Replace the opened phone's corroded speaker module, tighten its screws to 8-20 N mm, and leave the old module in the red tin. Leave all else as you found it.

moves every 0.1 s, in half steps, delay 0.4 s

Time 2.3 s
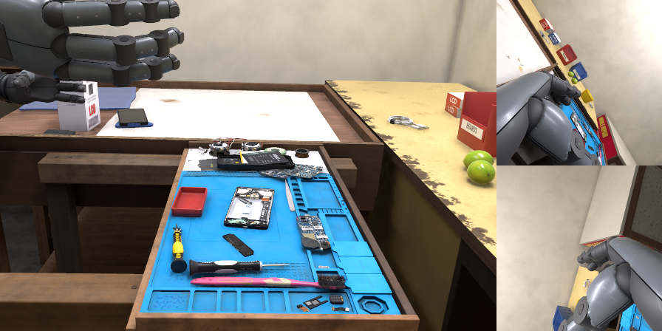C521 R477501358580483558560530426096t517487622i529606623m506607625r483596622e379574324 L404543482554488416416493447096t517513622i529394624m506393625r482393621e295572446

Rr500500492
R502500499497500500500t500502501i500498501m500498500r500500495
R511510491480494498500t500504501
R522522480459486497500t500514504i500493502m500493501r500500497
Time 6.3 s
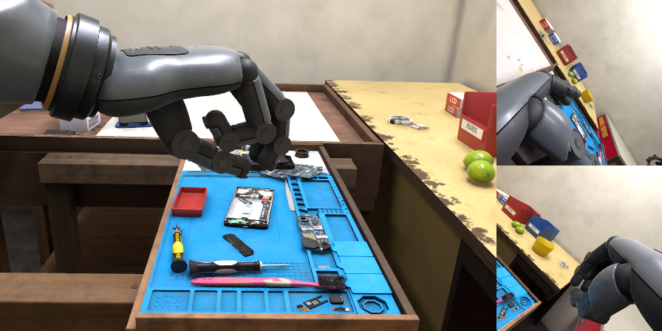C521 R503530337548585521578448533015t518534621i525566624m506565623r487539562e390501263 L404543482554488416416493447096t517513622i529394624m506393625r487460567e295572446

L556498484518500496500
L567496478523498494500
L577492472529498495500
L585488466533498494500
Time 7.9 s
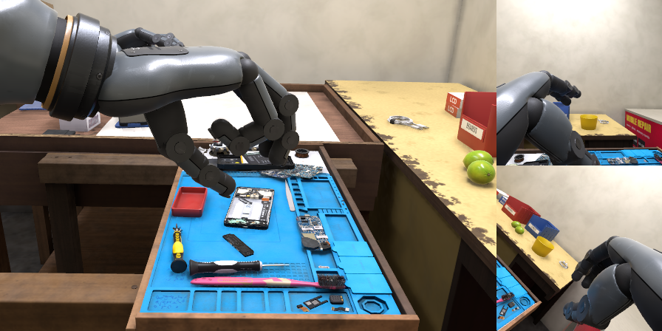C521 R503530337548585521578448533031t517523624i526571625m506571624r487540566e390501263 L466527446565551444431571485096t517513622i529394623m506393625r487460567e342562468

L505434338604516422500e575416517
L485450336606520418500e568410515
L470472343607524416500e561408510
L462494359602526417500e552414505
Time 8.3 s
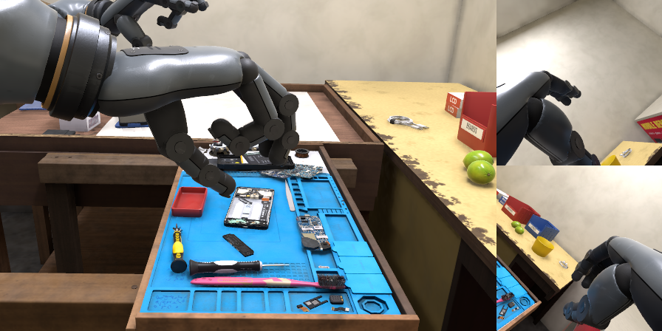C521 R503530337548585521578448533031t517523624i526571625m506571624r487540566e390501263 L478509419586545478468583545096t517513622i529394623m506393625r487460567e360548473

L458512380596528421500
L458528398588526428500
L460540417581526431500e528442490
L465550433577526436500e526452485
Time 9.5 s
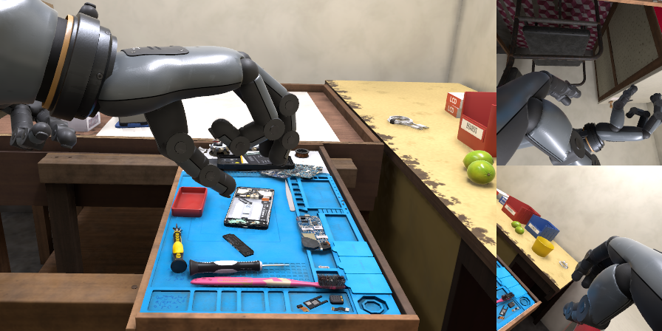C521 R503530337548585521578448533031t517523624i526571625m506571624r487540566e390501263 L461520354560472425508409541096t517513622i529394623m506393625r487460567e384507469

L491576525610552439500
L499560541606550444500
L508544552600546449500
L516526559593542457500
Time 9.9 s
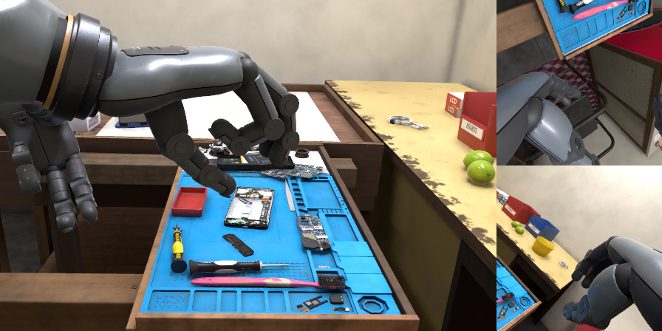C521 R503530337548585521578448533031t517523624i526571625m506571624r487540566e390501263 L457541352531512406464410477096t517513622i529394623m506393625r487460567e389493461

L522510564588536463500
L527498566582530465500
L530486563575526469500
L530478558567522472500e490462465
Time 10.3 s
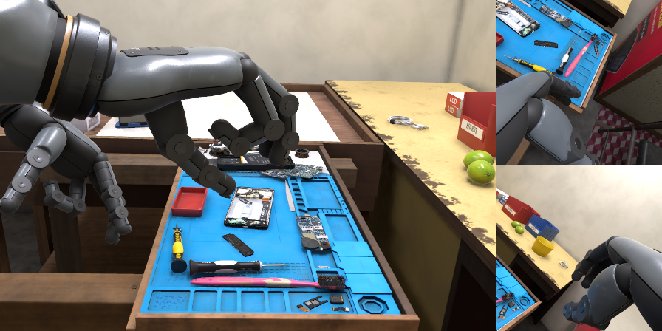C521 R503530337548585521578448533031t517523624i526571625m506571624r487540566e390501263 L458555362517570431422467447096t517513622i529394623m506393625r487460567e390477450

L529470553560518476500e489468470
L526468546551514480500e489472473
L521468537543510484500e490476475
L518472529534506486500
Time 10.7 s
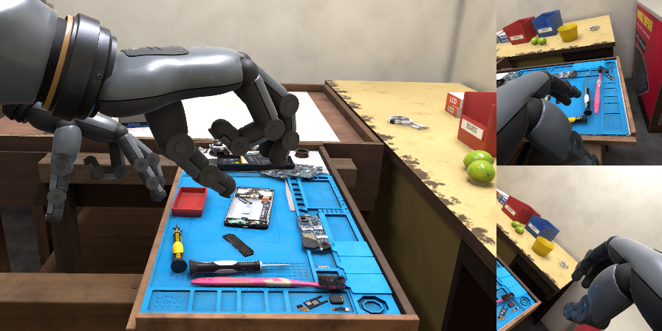C521 R503530337548585521578448533031t517523624i526571625m506571624r487540566e390501263 L464554378527593476409517462096t517513622i529394623m506393625r487460567e387466441

L515478522524504489500
L508486514515502493500
L503494508508502497500
hold
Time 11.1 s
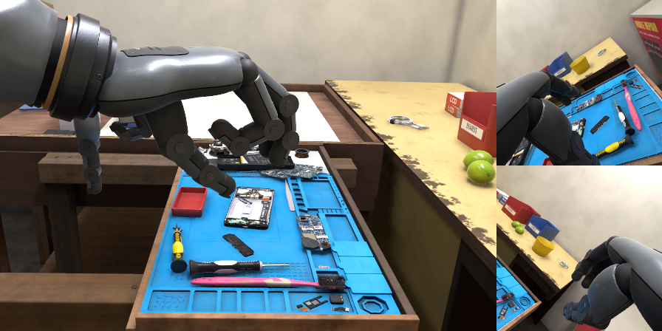C521 R503530337548585521578448533031t517523624i526571625m506571624r487540566e390501263 L470547388540591507411540481096t517513622i529394623m506393625r487460567e385461436

hold
hold
L508516497497498510500t500495501i500504501m500505500
L516536495493498521500t500490502i499510501m500511500
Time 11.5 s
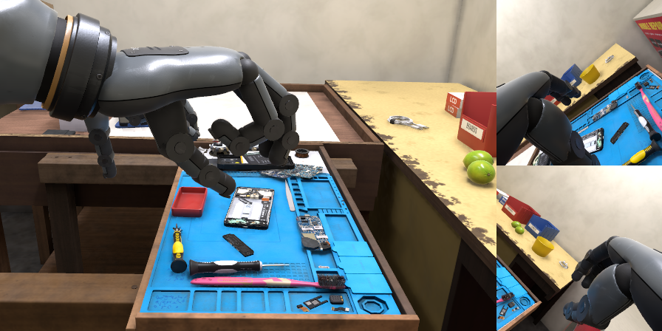C521 R503530337548585521578448533031t517523624i526571625m506571624r487540566e390501263 L472544391544588515412546487096t517513622i529394623m506393625r487460567e385459435

L526554495488500530500t500487502i499511501m500512500
L532564495485500535500t500488501i499512500m500512500
L531568494486500537500i499511500m500512500
L528562493486500534500i499512500m500512500
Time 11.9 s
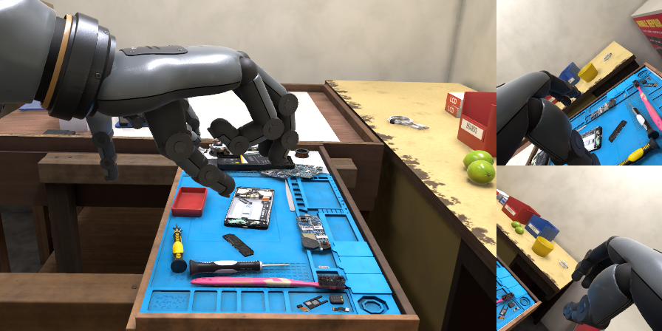C521 R503530337548585521578447533031t517523624i526571625m506571624r487540566e390501263 L474548390537592514409539486095t517509623i529399625m506398625r487460567e386463436

L523550494488500527500i499512500m500512500
L518536496492502519500t500498498i499512500m500512500
L509518498t500492499i499510500m500511500
L503504500498500501500t500490500i500505500m500505500
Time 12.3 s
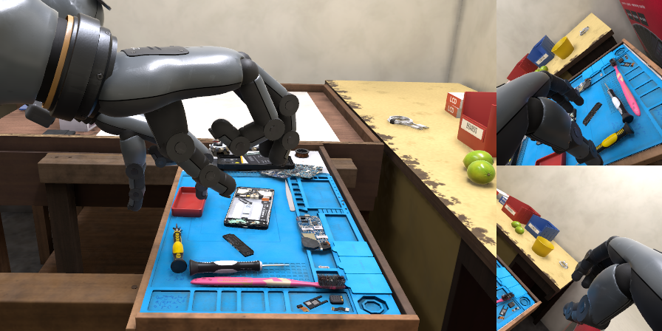C521 R503530337548585521578448533031t517523624i526571625m506571624r487540566e390501263 L479562389512599505402512482066t517496626i527414625m506413625r487460567e392479438

Lt500489500i500503500m500504500
Lt500489500
Lt500496499i500504499m500504499r500500499
Lt501486498i499509499m500508498r500500497
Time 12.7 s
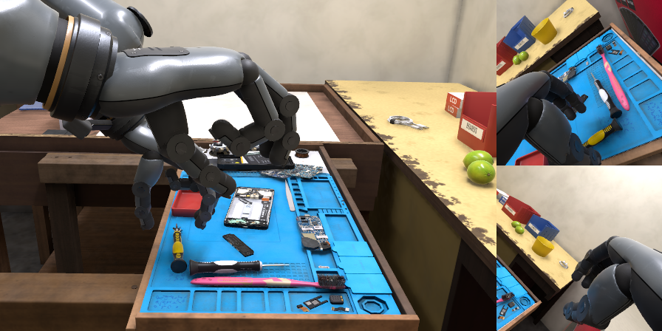C521 R503530337548585521578448533031t517523624i526571625m506571624r487540566e390501263 L481568388503600501402503483047t517490624i526426625m506426625r487460567e394486438

L499508498t500499500i500499500m500499500r500499500
L497522500t500497500i500499500m500499500r500500501
L497534500t499502501i500495500m500496501
L499534498i500498500
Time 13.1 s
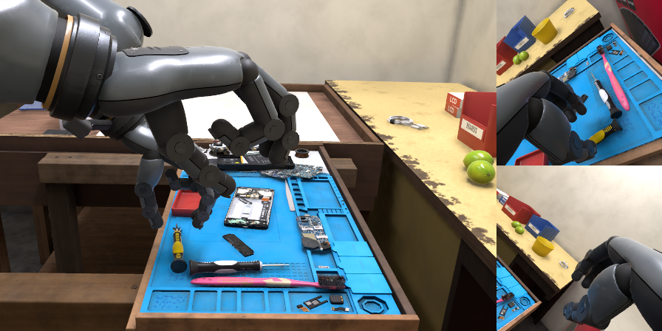C521 R503530337548585521578448533031t517523624i526571625m506571624r487540566e390501263 L481567388503600501402503483033t517480623i526431624m506431624r487460566e394486438

L500530500
L498526501
L497522500m500499500
L500520500
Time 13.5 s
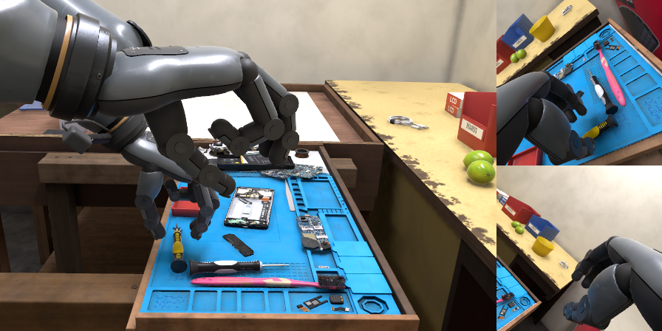C521 R503530337548585521578448533031t517523624i526571625m506571624r487540566e390501263 L481573388503600501402503483033t517478624i526428624m506429624r487460567e394490437

L500514500
hold
L498508501
hold
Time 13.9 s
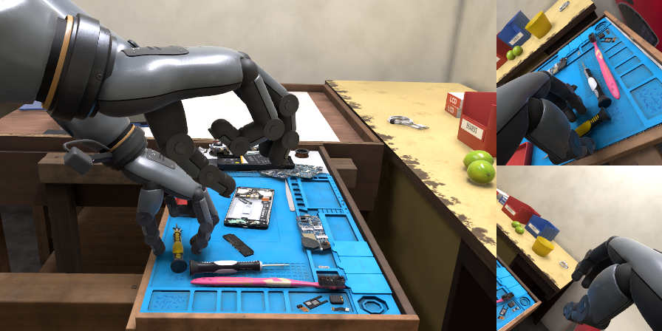C521 R503530337548585521578448533031t517523624i526571625m506571624r487540566e390501263 L481579388503600501402503483034t517478624i526428624m506428624r487460567e395493436

hold
L500506500t500498500i500502500m500502500
Lt500497500i500501500m500501500
L499506498t501492498i500503499m500503499r500500498
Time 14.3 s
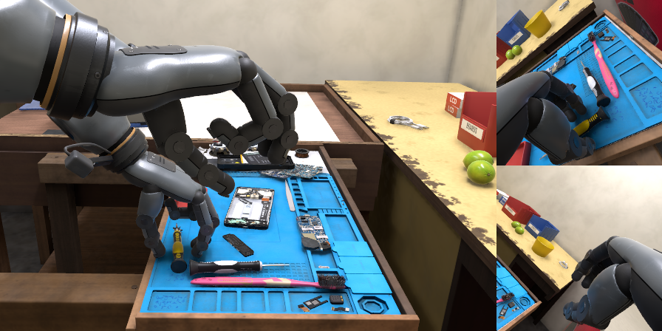C521 R503530337548585521578447533031t517523624i526571625m506571624r487540566e390501263 L481579388503600501402503483034t517478624i526428624m506428624r487460567e395493436

Lt501485497i500505499m500506498r500500497
Lt502483496i500506499m500507498r500500497
Li500505499r500500497
L500498500t501493498i500504499m500504499r500500497
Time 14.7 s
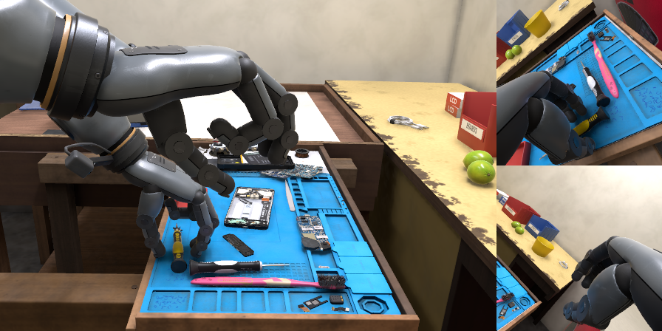C521 R503530337548585521578447533031t517523624i526571625m506571624r487540566e390501263 L481579388503600501402503483031t516477623i526430624m506429624r487460566e395493436

Li500504499r500500497
Li500504500m500504500r500500497
Lt500495499i500504500r500500497
Lt500494499i500504500
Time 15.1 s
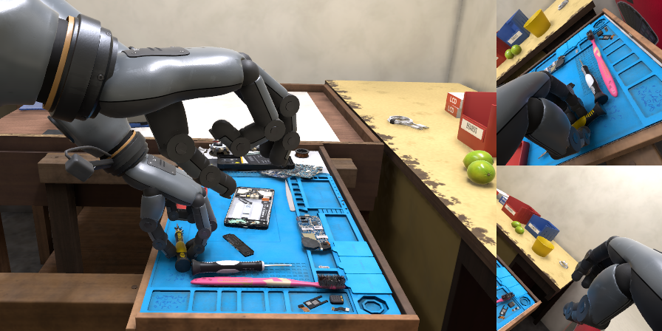C521 R503530337548585521578448533031t517523624i526571625m506571624r487540566e390501263 L481579388503600501402503483011t518463620i525435623m506435622r487460562e395493436

Lt500493499i500505499m500504499r500499498
L498496501t500492498m500505499
L500484500i500506499r500499499
L501472502499500498500t501491497m500506498r500499499
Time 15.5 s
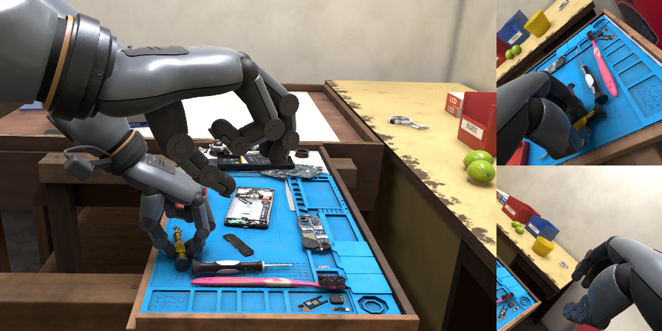C521 R503530337548585521578448533031t517523624i526571625m506571624r487540566e390501263 L481579388503600501402503483010t518463621i525436624m506437623r487460559e395493436

L499460506492494493500r500499499
L497454510487488487500t501490497i500506498m500506498r500499499
L497454512482484481500r500499499
L497460512480482478500
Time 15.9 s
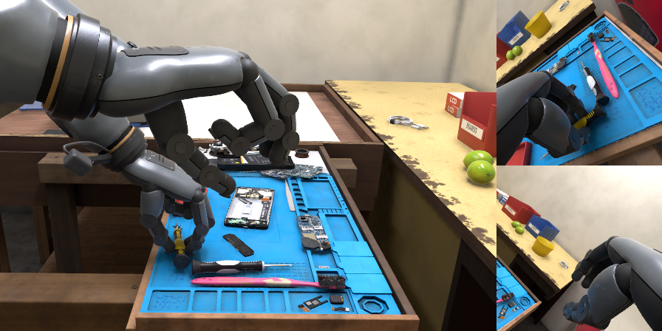C521 R503530337548585521578448533031t517523624i526571625m506571624r487540566e390501263 L481576388504600501402504483010t517463622i525437624m506437624r487458557e395491437

L497464512480480478500
L499466511480480478500
L500468513480480478500
L498468514481480476500
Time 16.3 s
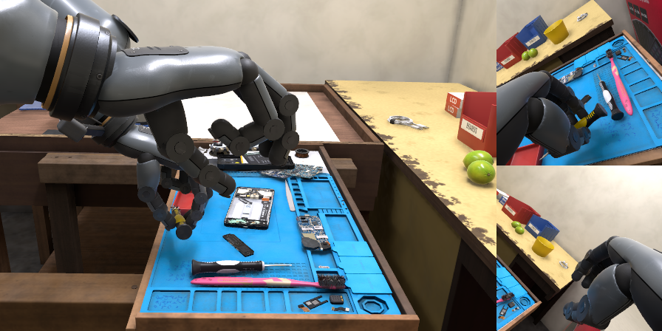C521 R503530337548585521578448533031t517523624i526571625m506571624r487540566e390501263 L481567390517598490405514471010t517463622i525437624m506438624r486457556e392481442

L497472512481480476500
R498500504498500501500 L499476511480480478500
R495500522497498505500e509470505 L499482511480480478500
R489500541495494507500e521458514 L499490511480480478500
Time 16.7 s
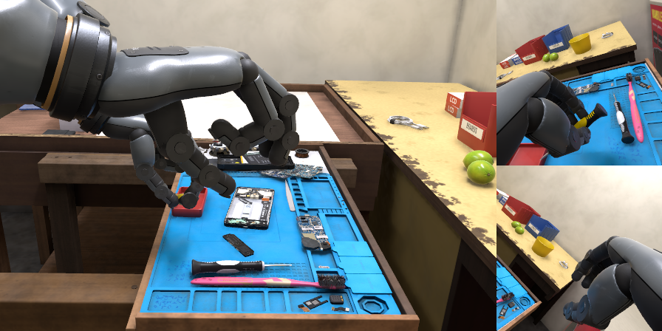C521 R503530337548585521578448533031t517523624i526571625m506571624r487540566e390501263 L481559393536591480414524455010t517463622i525437624m506438624r486457556e390474444

R488500546495494507500e520452515 L497496510484484482500
R488500543495494507500e518450516 L498500507487488487500
R488502540496494508500e518450519 L499502506491490489500
R490498539496494508500e521462519 L499502506491490489500
